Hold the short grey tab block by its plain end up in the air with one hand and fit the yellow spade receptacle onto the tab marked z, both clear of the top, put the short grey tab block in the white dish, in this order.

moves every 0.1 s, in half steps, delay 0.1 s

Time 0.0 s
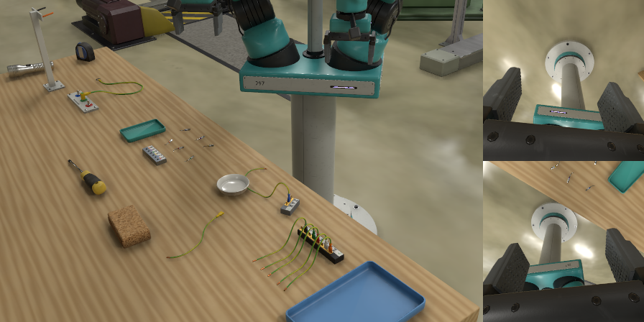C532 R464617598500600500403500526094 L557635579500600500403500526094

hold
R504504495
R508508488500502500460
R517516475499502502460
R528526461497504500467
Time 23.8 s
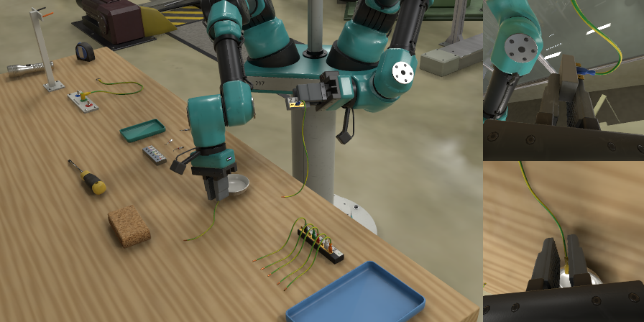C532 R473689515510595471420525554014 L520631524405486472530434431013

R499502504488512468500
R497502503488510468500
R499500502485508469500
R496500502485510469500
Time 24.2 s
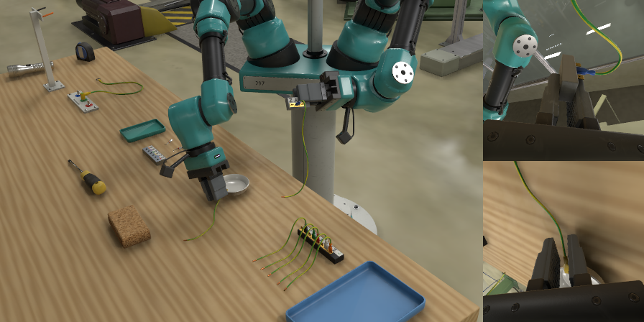C532 R473689515530587461433548557014 L520631524405486472530434431013

R497500503486510470500
R499500502490506478500
R497500500493504486500
R500500500495502493500
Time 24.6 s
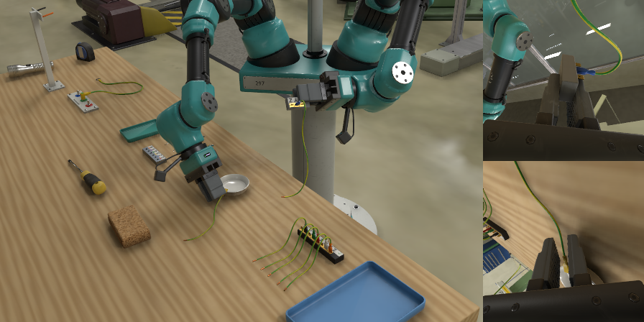C532 R473689515542576451447564555014 L520631524405486472530434431013

hold
hold
hold
R500500500500500497500
R501500498500498497500
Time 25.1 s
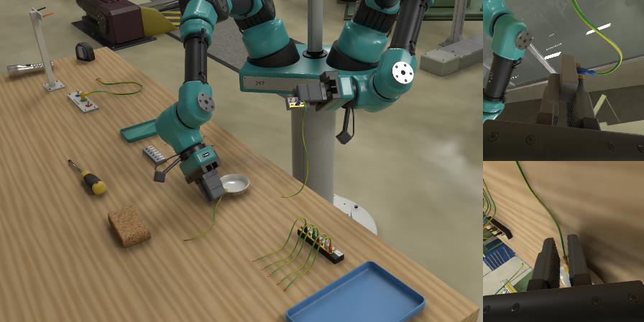C532 R472689516544575450449567554014 L520631524405486472530434431013

R501502498
R504502498498498499500
hold
hold
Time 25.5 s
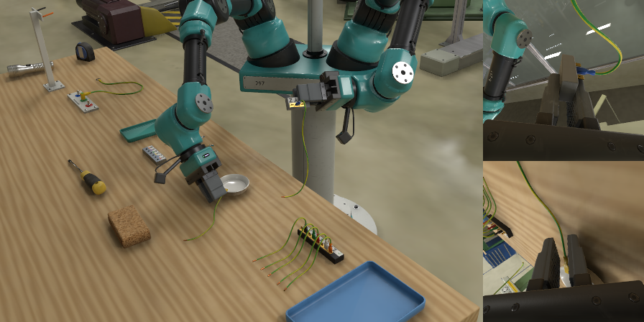C532 R473690515546574450449568553014 L520631524405486472530434431013

hold
R500498500500500500486
hold
R500500500
hold
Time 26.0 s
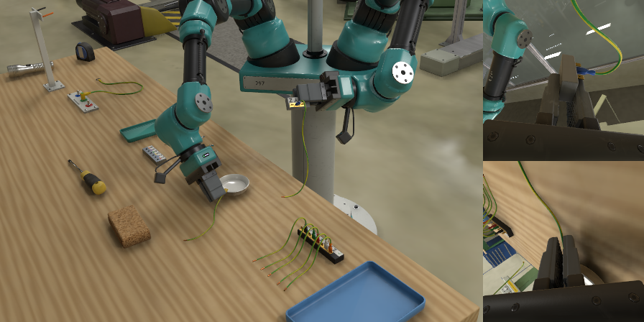C532 R473689515546574450449568553004 L520631524405486472530434431013

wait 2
R498492499
R497484500
R499468502497498500500
R502456504493494502500
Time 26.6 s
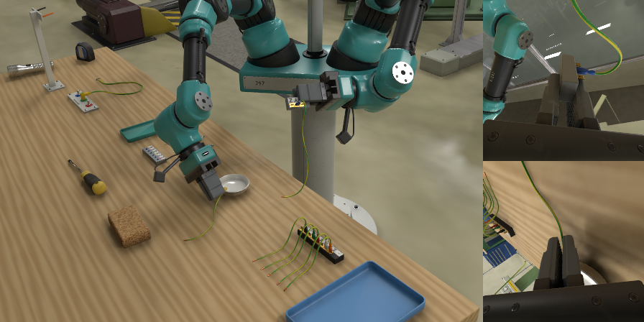C532 R473688515546574450449568553004 L520631524405486472530434431013

R505450507487490502500
R508448509482486506500
R512444513476482506500
R518440516472478508500
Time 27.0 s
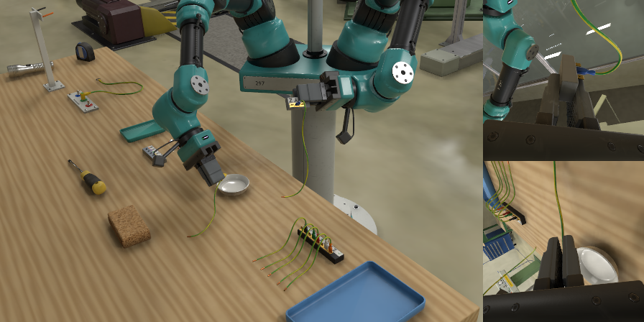C532 R474677517547570446444571543004 L520631524405486472530434431013

R518440516471476506500
R518438516471476506500
R517442517472478508500 L496500505
R520440517471478509500 L492500509
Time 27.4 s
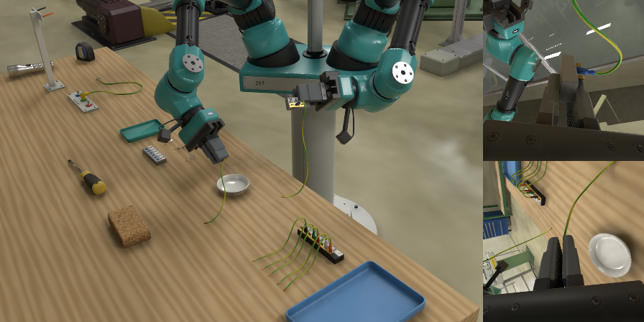C532 R477664520553560441435574517004 L520631524405486472530434431013

R520442517472478508500 L484502515
R518444516472478508500 L479504521
R518444516471476506500 L472504529
R520442517471476506500 L467504535
